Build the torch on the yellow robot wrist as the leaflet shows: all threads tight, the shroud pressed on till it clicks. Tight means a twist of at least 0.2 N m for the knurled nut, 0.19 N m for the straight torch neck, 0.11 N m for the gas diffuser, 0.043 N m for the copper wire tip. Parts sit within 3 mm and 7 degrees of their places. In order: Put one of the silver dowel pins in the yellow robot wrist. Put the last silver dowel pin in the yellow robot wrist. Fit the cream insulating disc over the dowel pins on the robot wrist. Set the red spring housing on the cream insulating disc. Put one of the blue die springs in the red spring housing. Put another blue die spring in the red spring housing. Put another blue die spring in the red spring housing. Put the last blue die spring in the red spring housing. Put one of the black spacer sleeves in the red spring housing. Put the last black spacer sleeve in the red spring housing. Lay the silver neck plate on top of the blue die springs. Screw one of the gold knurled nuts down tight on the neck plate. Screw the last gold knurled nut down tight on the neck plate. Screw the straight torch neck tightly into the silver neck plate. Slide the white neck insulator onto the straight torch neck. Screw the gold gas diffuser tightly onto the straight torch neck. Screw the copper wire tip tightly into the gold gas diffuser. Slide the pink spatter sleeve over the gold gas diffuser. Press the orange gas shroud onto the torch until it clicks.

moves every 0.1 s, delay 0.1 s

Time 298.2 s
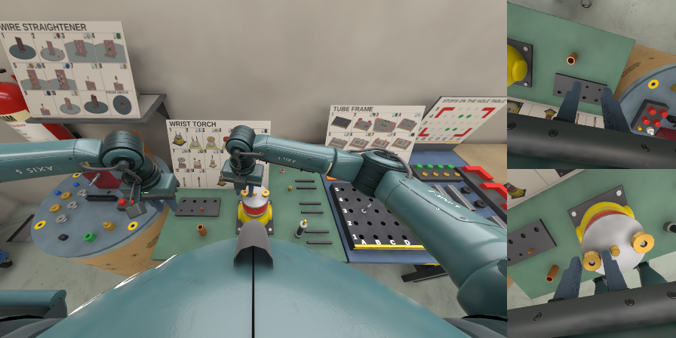C549 R492617326500600500600500490030e565566305 L438608309499600500400499500030e374535274 E500549

R500500500501448500500
R500499500500448500500
R500500500500449500500
R500500500500449500500
R500500500500448499500
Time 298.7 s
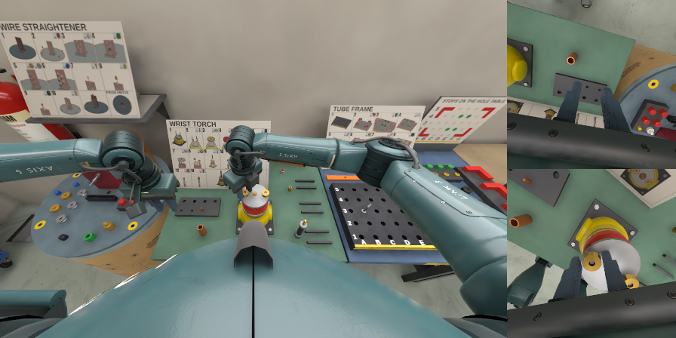C549 R492617326500600501563500578030e565560307 L438608309499600500400499500030e374535274 E500549

R500499500500448500500
R500500500500449500500
R500500500500449500500
R500500500500448500500
R500499500500448500500
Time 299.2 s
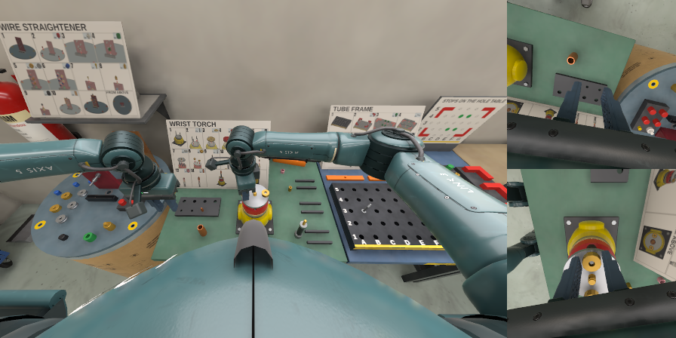C549 R492617326500600500470500595030e565555309 L438608309499600500400499500030e374535274 E500549

R500500500500448500500
R500500500500449500500
R500500500500449500500
R500500500500449500500
R500500500501448500500
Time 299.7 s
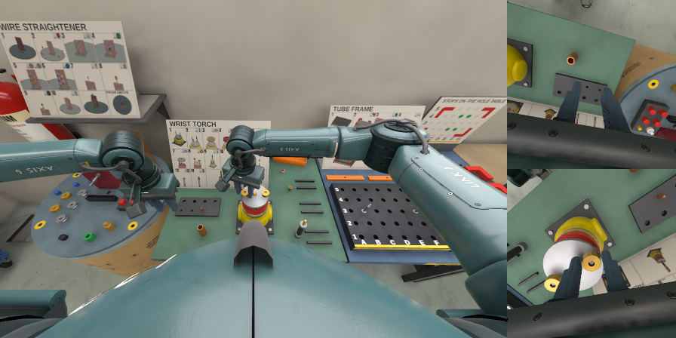C549 R492617326500600500404500527030e565551310 L438608309499600500400499500030e374535274 E500549

R500500500501448500500
R500500500500448499500
R500500500500452499500
R500500500500471500500
R500500500500490500500
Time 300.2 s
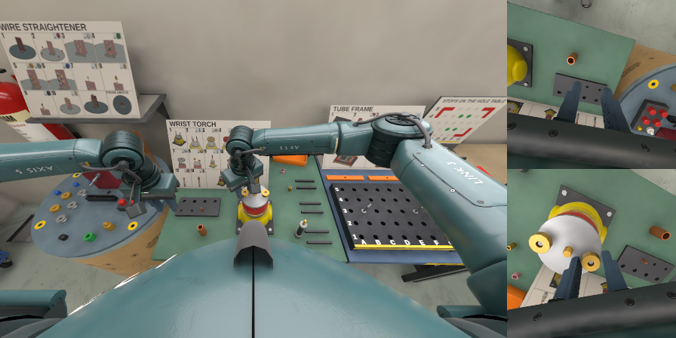C549 R492617326500600501424501436030e565548310 L438608309499600500400499500030e374535274 E500549

hold
R500500500500500500470
hold
hold
hold
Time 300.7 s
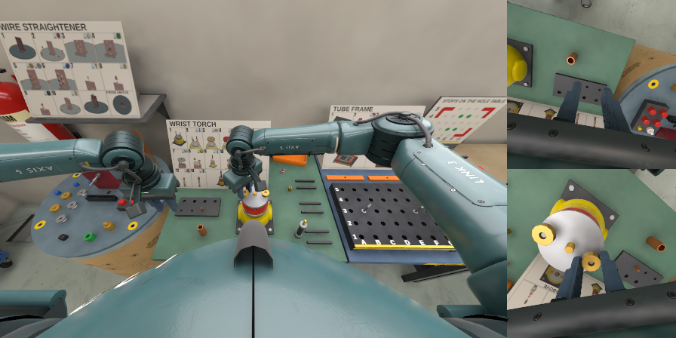C549 R493617326500600501430501429025e565548310 L438608309499600500400499500030e374535274 E500549

R499500499500504500500
R499500499500522500500
R499500500500542500500
R499500500500551501500
R499500500500552501500
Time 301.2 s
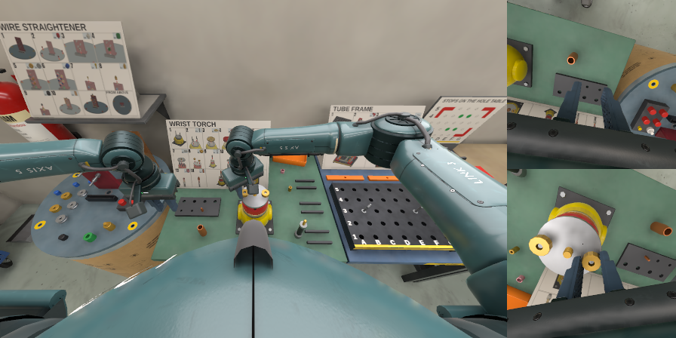C549 R492617326500600501410501456025e565549310 L438608309499600500400499500030e374535274 E500549

R499500499500551501500
R499500499500551501500e501509498
R499500499499552501500
R499500500499552501500
R499500500500552501500
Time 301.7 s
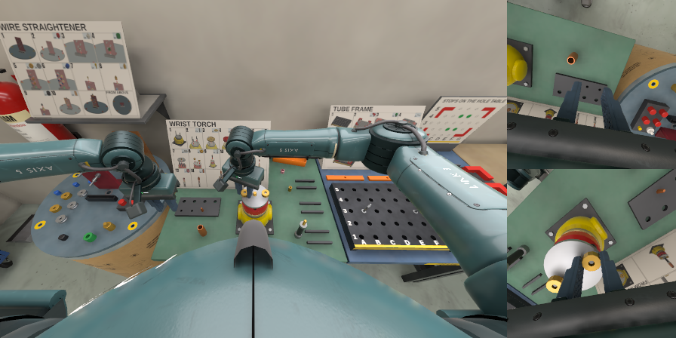C549 R492617326501600501414500551025e565553309 L438608309499600500400499500030e374535274 E500549

R499500500500551501500
R499500500500551501500
R499500500500552500500
R499500500500552500500
R499500500500551501500
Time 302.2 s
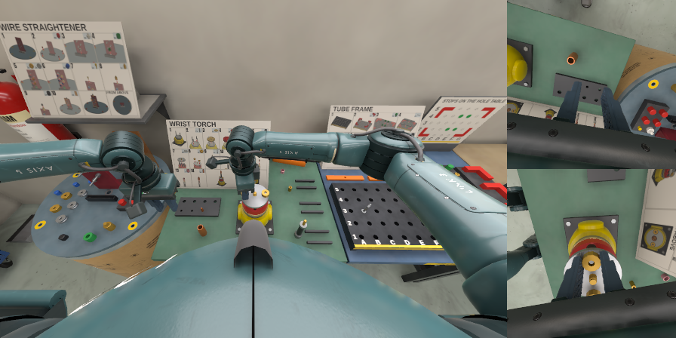C549 R492617326500600500495500600025e565556309 L438608309499600500400499500030e374535274 E500549

R499500500500551501500e501512496
R500499500500552500500
R500499500500552500500
R499499500500552500500
R499499500500552501500
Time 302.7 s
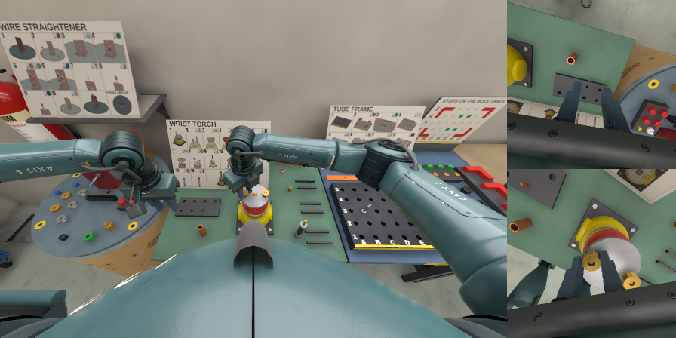C549 R493617326500600500580500559025e565562307 L438608309499600500400499500030e374535274 E500549

R500499500500552501500
R500500499500552500500
R500500499500552500500
R500500500499552501500
R500500500499552500500
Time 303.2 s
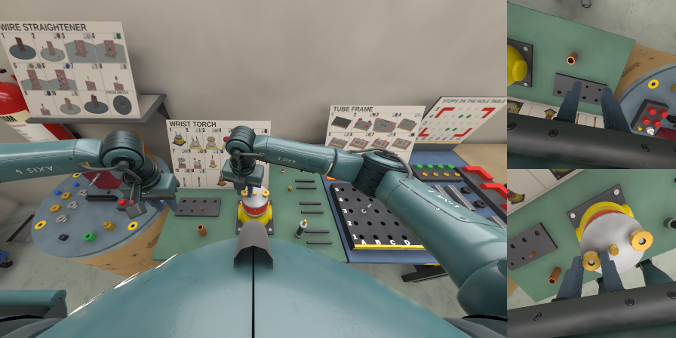C549 R492617326500600501594500466025e565567305 L438608309499600500400499500030e374535274 E500549

R500500500500552500500
R500501500501552501500e496516492
R500501500500552500500
R500501500500549500500
R500501500500530500500
